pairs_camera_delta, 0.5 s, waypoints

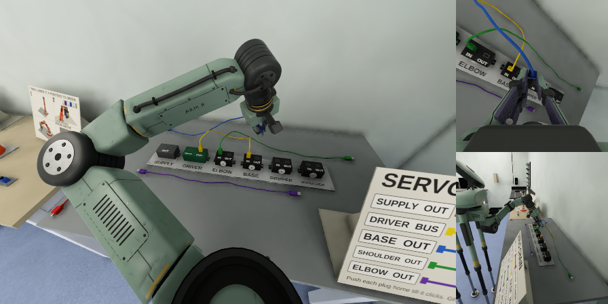R 109 -75 510, 23 32 92, 86 -50 -5, 15. Base. Camera 501, 0 -72 -70

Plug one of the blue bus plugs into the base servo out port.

position x=+4 y=+46 z=+12 rotation rx=+3.9 ry=-2.2 rz=+10.9 grip=-9 | base forward=+0 left=+0 turn_left=+0.0
